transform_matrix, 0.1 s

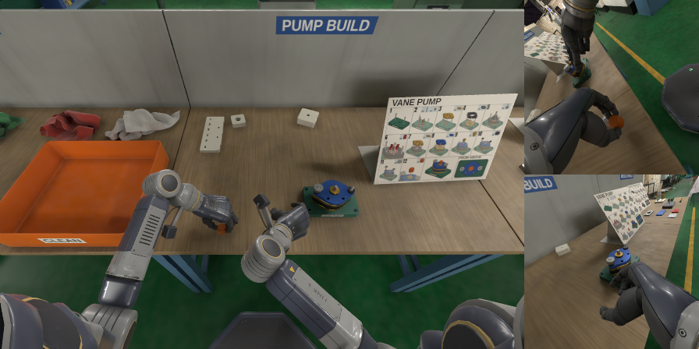R 430 -64 114, 68 20 -71, 29 -96 1, 27, tips 15 18 124, 15 76 125, 6 43 75, -10 40 66, -21 39 60. L 403 122 45, 1 0 -100, 0 100 0, 21, tips 15 -27 124, 24 -63 126, 6 -63 125, -10 -41 58, -21 -40 52. Base. Head 0 53. Camera 107 1 706, 60 0 -80, 0 -100 0
right matrix: 0.674 0.292 0.678 0.430 0.210 -0.956 0.203 -0.064 0.708 0.005 -0.706 0.114; gripper: 0.027; thumb: 0.015 0.018 0.124; index: 0.015 0.076 0.125; middle: 0.006 0.043 0.075; ring: -0.010 0.040 0.066; little: -0.021 0.039 0.060
left matrix: -1.000 -0.004 0.008 0.403 -0.004 1.000 -0.002 0.122 -0.008 -0.002 -1.000 0.045; gripper: 0.021; thumb: 0.015 -0.027 0.124; index: 0.024 -0.063 0.126; middle: 0.006 -0.063 0.125; ring: -0.010 -0.041 0.058; little: -0.021 -0.040 0.052
base: 0.000 0.000 0.000
head: -0.001 0.926

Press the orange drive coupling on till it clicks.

right matrix: 0.674 0.292 0.678 0.430 0.210 -0.957 0.203 -0.064 0.708 0.005 -0.706 0.114; gripper: 0.026; thumb: 0.015 0.018 0.125; middle: 0.006 0.043 0.074; ring: -0.010 0.040 0.065; little: -0.021 0.040 0.060
left matrix: -1.000 -0.003 0.006 0.403 -0.003 1.000 -0.002 0.122 -0.006 -0.002 -1.000 0.051; gripper: 0.006; thumb: 0.017 -0.040 0.120; index: 0.023 -0.056 0.124; middle: 0.006 -0.058 0.123; ring: -0.010 -0.041 0.057
